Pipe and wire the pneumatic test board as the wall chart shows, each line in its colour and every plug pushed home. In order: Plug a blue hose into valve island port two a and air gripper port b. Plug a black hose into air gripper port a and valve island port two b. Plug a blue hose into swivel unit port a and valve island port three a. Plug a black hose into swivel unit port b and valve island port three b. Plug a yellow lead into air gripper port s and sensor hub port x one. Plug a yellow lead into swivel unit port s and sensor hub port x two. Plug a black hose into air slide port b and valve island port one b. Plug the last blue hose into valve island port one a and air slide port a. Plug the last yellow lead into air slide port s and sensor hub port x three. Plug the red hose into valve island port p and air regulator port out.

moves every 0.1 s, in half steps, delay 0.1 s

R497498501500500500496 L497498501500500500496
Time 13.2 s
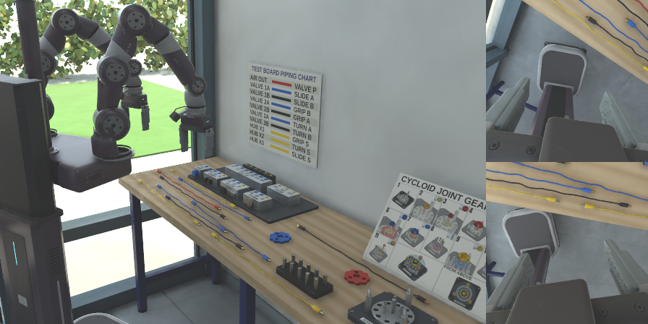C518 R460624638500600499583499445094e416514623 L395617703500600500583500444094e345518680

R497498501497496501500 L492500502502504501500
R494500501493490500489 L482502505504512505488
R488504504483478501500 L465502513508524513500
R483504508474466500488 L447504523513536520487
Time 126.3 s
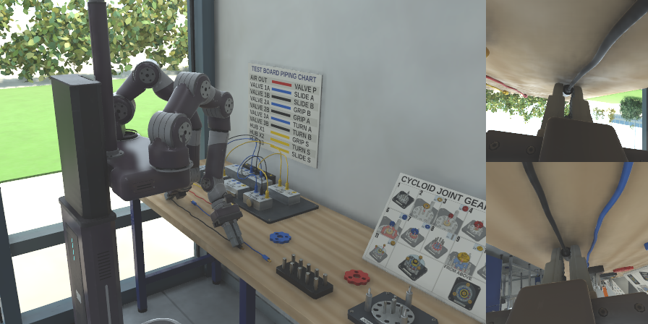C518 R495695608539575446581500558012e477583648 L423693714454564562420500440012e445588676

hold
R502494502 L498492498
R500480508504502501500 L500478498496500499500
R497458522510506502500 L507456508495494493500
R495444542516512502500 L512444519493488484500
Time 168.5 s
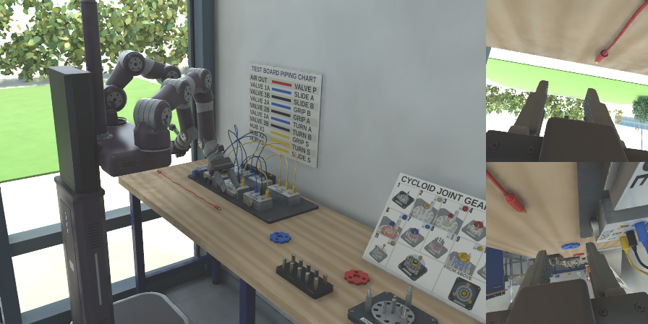C518 R488677690544565437582500558049e453572710 L414675796455564562419500442048e419573747

R493496494 B470506499
B485504500
B497506500
B501510500
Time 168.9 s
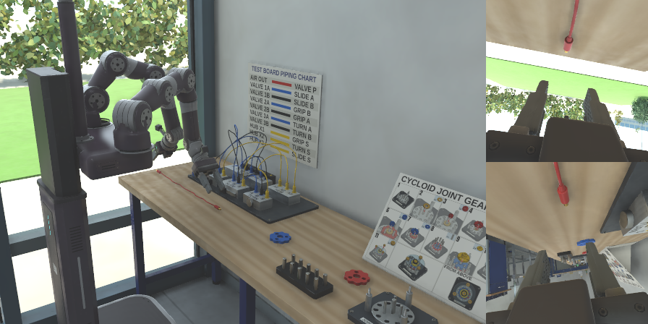C518 R474676684545564438582499558049e442572706 L400674790456564563419501442048e408573742

B501511500
hold
hold
hold
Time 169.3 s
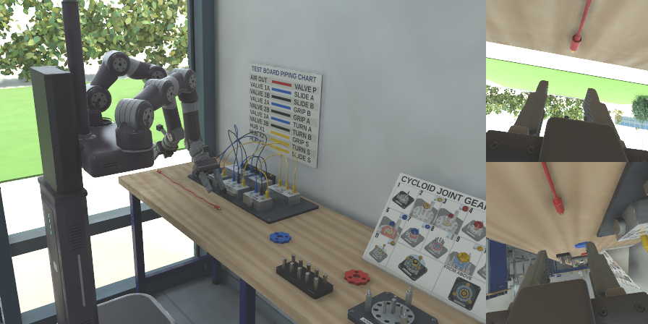C518 R474677688544564437582500557049e440572709 L400675795456564562419500442048e406573745

hold
hold
hold
hold
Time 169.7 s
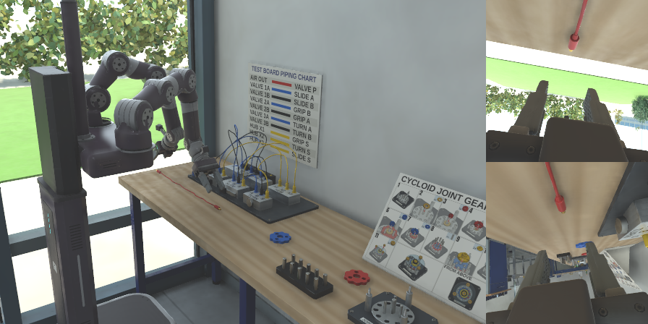C518 R474677687544565437582500557049e440572709 L400675794455564563419500442048e406573745

hold
hold
hold
R500508498500500500467 L500508500500500500467
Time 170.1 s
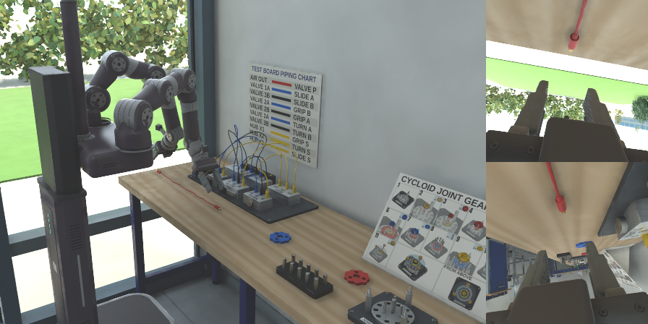C518 R474677687544565437582500557049e440572709 L400675794456564563419501442048e406573745

R500518498 L498518500
R500526500500498500500 L498526500
R500530500 L500532500
R500534498 L500534500
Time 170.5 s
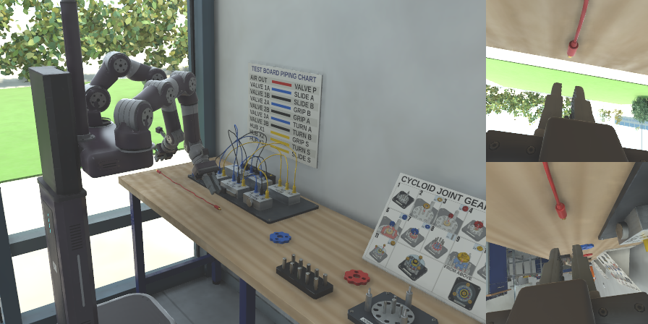C518 R474680688544564437582500558016e441576709 L400679794455564563419500442015e407577746

R502534500 L500534500500498500500
R502526500500498500500 L500528500
R500522498 L498522500
R498526498 L498524498
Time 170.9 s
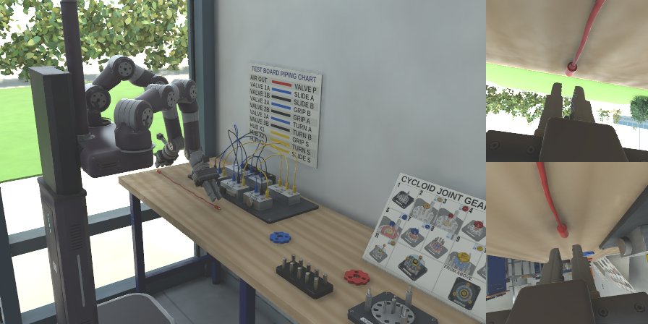C518 R475688688545564437581500558016e441583710 L400686795454564562419500441015e409584747

R498528500 L500528498
R500526500 L500526498
R500522500 L500520498
R498512498 L498512498
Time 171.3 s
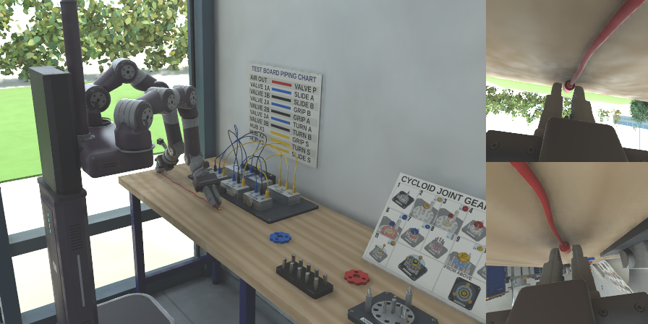C518 R475694688545564437581501559016e441590711 L400693795454564562420500441015e409591747

R498506498502500500484 L498508498498502500485
hold
hold
hold
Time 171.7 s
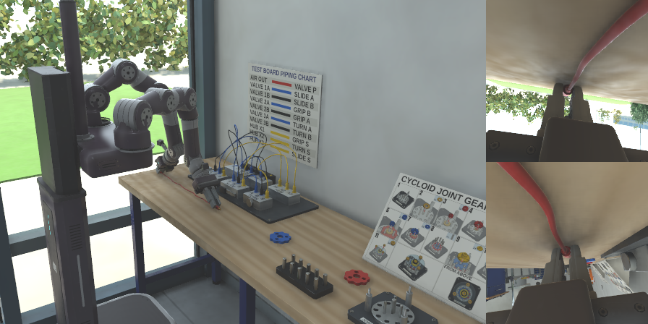C518 R474694688545564437581500559011e441590711 L400693795455563563419501441012e409591747

hold
hold
R500496502 L497496495496500499500
R499482504504500501500 L499482494
R496458507512504502500 L506458493497496493500
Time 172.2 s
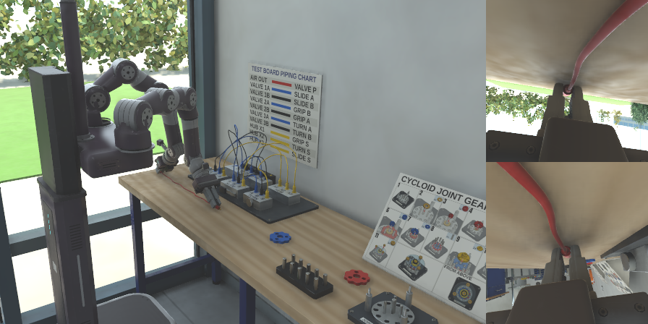C518 R474694688545564438581500559011e441590711 L400693795455564562419500441012e409590747

R491442512520510504500 L508442490496492483500
R490442520531514507500 L511440488493488474500
R488448526541520509500 L514444491491484467500
R491448531545522510500 L518448492490480461500
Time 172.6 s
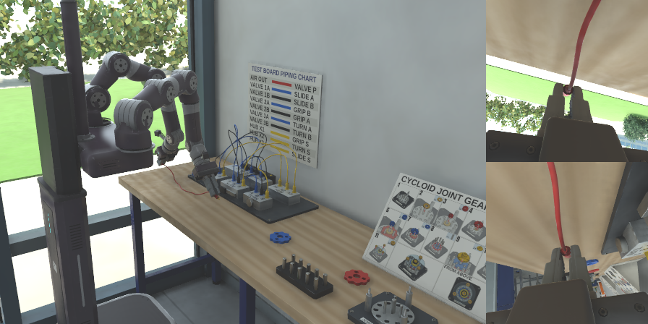C518 R473683692538577448585493552011e442574708 L403681793462573557424510436012e406576747

R493448533547522510500 L522446490488478459500
R491446533549522510500 L521444490486478458500
R491442535551522511500 L522442490485478456500
R490440537551520509500 L522442490485476454500
